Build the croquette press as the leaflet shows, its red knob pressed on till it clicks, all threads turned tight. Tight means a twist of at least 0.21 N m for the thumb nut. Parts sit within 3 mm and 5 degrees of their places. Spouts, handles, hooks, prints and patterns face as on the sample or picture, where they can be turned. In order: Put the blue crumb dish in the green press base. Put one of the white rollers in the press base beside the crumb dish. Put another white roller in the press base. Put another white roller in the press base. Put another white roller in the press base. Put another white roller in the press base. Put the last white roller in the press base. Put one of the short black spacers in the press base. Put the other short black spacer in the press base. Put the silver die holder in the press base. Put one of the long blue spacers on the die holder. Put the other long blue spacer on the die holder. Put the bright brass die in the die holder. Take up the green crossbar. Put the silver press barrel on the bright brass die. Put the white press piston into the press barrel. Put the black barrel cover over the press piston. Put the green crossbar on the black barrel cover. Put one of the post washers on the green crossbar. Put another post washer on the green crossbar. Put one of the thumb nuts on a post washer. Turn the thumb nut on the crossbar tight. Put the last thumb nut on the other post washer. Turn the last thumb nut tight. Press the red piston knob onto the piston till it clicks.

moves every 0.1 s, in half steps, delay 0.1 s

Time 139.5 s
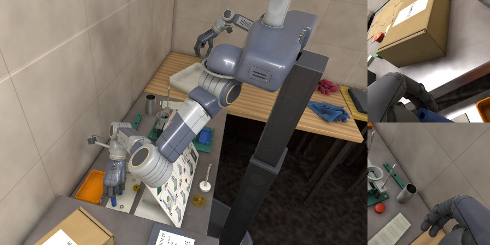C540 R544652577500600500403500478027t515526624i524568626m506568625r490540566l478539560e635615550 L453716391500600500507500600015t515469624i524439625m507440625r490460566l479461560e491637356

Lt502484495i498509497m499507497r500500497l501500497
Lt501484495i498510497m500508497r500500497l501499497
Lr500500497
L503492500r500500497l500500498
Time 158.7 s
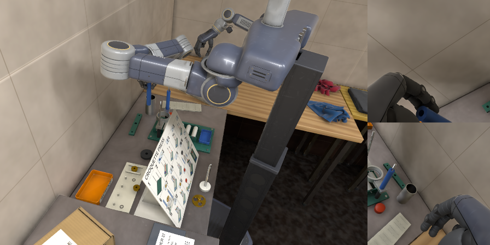C540 R544653577500600500403500478027t515526624i524568626m506568625r490540566l478539560e635615550 L482649483495600503598505480010t515466623i524441625m506441624r490458556l478458551e463589418

L549514559503530500500e513512553
L533528541500524500500e509516536
L516520518500514500500
hold
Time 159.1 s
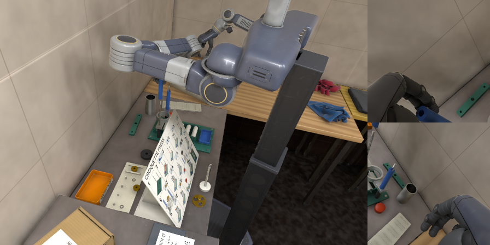C540 R544653577500600500403500478027t515526624i524568626m506568625r490540566l478539560e635615550 L492653495496600503592505461010t515466623i524441625m506441624r490458556l478458551e465591426

hold
hold
hold
hold
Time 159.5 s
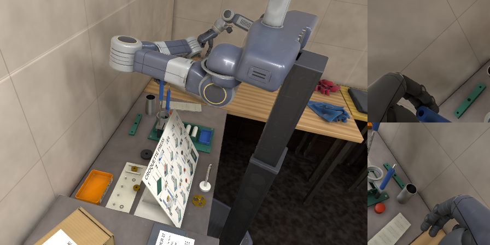C540 R544652577500600500403500477027t515526624i524568626m506568625r490540566l478539560e635615550 L491653495496600504592505460010t515466623i524441625m506441624r490458556l478458551e465591426

L501506496
L501512496i497513495r500499500
L501510496
hold
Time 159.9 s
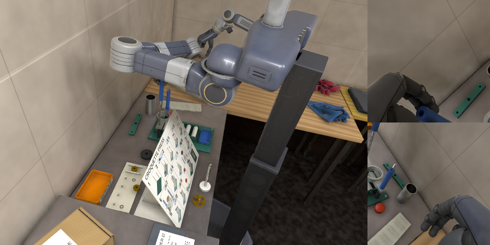C540 R544653577500600500403500478027t515526624i524568626m506568625r490540566l478539560e635615550 L492655495496600504592505460010t515466623i524441625m506441624r490458556l478458551e465593426

hold
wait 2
L501502496
L501504496
L501506496
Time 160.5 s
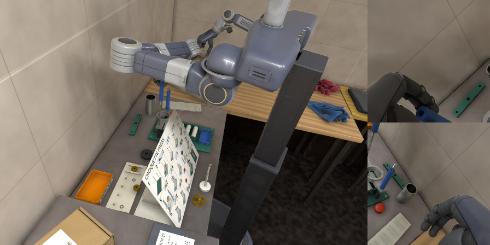C540 R544653577500600500403500478027t515526624i524568626m506568625r490540566l478539560e635615550 L492656495496600504592505460010t515466623i524441625m506441624r490457556l478458551e465593426

L500506497
L500506497
L501504496
hold
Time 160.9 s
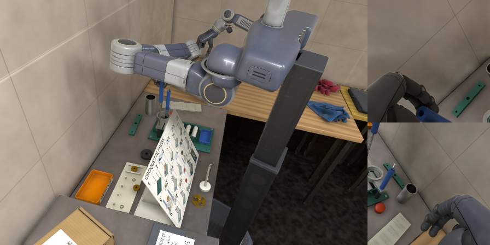C540 R544653577500600500403500478027t515526624i524568626m506568625r490540566l478539560e635615550 L491657495496600504592505460010t515466623i524441625m506441624r490457556l478458551e465594426

Lt503481493
hold
hold
L504508498
L507516498
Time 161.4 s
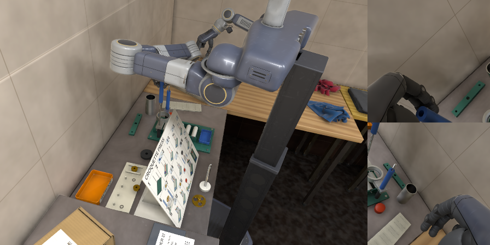C540 R544652577500600500403500478027t515526624i524568626m506568625r490540566l478539560e635615550 L492659495496600504592505460010t515466623i524442625m506441624r490457556l478458551e465595427

L507520498
L503520497e504502508
L500522497e502504504
L498526496
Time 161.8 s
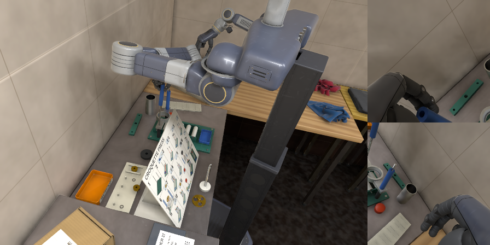C540 R544653577500600500403500477027t515526624i524568626m506568625r490540566l478539560e635615550 L492663495496600504592506460010t515466623i524442625m506441624r490457556l478458551e465596428

L498530496500500500500
L497534497
L498544499
L500552497e502526504
